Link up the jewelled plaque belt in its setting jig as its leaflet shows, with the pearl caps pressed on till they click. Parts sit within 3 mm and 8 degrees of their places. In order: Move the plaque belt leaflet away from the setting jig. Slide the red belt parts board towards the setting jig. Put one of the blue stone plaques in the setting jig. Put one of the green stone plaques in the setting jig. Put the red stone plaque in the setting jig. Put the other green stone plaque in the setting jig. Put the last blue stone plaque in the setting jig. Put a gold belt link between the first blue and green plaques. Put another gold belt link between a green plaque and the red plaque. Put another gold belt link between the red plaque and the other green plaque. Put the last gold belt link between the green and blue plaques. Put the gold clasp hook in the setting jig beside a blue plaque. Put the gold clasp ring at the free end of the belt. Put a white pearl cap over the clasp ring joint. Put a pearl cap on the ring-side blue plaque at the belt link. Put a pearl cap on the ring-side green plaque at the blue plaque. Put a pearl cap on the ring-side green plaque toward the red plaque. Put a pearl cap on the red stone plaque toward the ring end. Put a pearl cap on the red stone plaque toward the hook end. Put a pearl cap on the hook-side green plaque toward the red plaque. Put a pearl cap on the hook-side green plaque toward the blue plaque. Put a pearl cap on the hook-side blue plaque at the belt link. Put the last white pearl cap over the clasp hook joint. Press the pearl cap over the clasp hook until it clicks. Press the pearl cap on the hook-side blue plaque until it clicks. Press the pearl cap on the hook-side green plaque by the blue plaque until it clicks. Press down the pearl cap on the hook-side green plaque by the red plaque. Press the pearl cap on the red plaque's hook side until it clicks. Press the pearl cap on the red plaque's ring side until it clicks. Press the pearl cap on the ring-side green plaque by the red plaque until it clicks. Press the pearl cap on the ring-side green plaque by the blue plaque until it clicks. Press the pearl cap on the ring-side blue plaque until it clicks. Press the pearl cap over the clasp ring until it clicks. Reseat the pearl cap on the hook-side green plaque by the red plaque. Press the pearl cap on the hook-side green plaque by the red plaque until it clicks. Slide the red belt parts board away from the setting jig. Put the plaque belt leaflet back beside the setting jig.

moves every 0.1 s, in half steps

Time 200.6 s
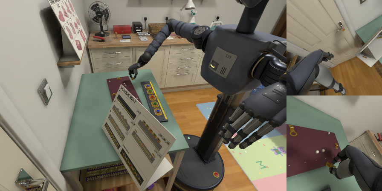C538 R485664514500600501407499537002t515534624i516558626m507544564r490541557l478541552e556570550 L564575311500600500593500537096t515512623i521394624m504394625r487393622l472396602e651566290

R565500416498462500500
R565500416498464498500m500501498r500501499
R563500414500464498500
R563502414500464500500
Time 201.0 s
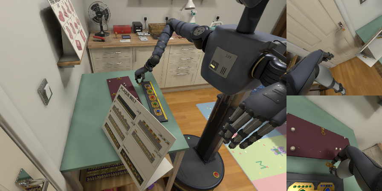C538 R497664498500600501401500514002t515534624i516558626m507545563r490542556l478542551e556569551 L564575311500600500593500537096t515512623i521394624m504394625r487393622l472396602e651566290

R563502414500464500500
R563502414498462498500
R560504421500464498500
R546512441500474500500
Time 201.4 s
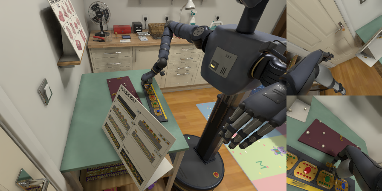C538 R512665478500600501401500484002t515534624i516558626m507546562r490542556l478542551e553573549 L564575311500600500593500537096t515512623i521394624m504394625r487393622l472396602e651566290

R529520463500484500500
R513518483
R503508495
hold
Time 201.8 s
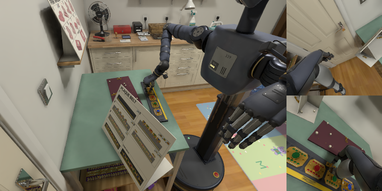C538 R514668475500600501402500480002t515534624i516558626m507546562r490542556l478542551e551577548 L564575312500600500593500537096t515512623i521394624m504394625r487393622l472396602e651566290

hold
R513502503500504500500
R528506506500508500500
R530508506
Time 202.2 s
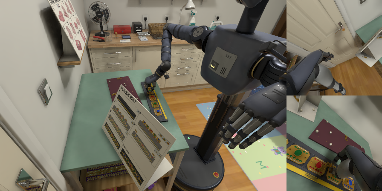C538 R518669476500600500401500483002t515534624i516558626m507546562r490542556l478542551e551577548 L564575311500600500593500537096t515512623i521394624m504394625r487393622l472396602e651566290

R524506505
R513508503
R504512501
R500514500
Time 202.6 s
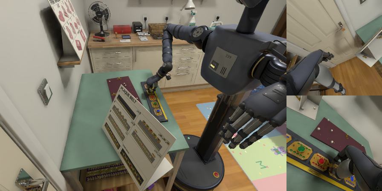C538 R520671476500600500401500483002t515534624i516558626m507546562r490542556l478542551e551578548 L564575311500600500593500537096t515512623i521394624m504394625r487393622l472396602e651566290

R500514500
R502514500
R502514500
R500510500
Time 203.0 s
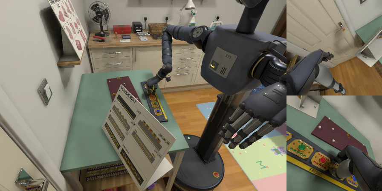C538 R520674476500600500401500483002t515534624i516558626m507546562r490542556l478542551e550580547 L564575311500600500593500537096t515512623i521394624m504394625r487393622l472396602e651566290

hold
hold
Rt502510497i501490497r500501500
Rt501503499i501496499
Rt500499500i500501500r500499500
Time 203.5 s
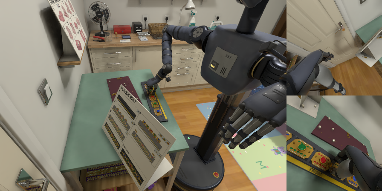C538 R520674476500600500401500483003t515534624i516558626m507546562r490543556l478542551e550580547 L564575311500600500593500537096t515512623i521394624m504394625r487393622l472396602e651566290

Rt500498500i500502500r500499500
Rt500497500i500503500
Rt500496500i499504500
Rt500495500i499506500m500499505r500500503l500498504
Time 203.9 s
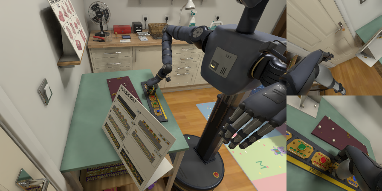C538 R520674476500600501401500483008t515531625i516562626m507546562r490542556l478542551e550580547 L564575311500600500593500537096t515512623i521394624m504394625r487393622l472396602e651566290

Rt500497500m500498507r500499504l500499503
Rm500497506r500499507l501498506
Rm500499505
R500496500i500499499m500500505r500499504l500500503
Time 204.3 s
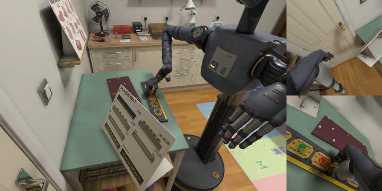C538 R520674476500600500401500483012t515528624i515567626m507543569r490541563l479539557e550580547 L564575311500600500593500537096t515512623i521394624m504394625r487393622l472396602e651566290

R498472502m499501504r500500502l500500502
R493450506500504500500r500500502l500500502
R471454525500522500500m500501502
R447470547500542500500
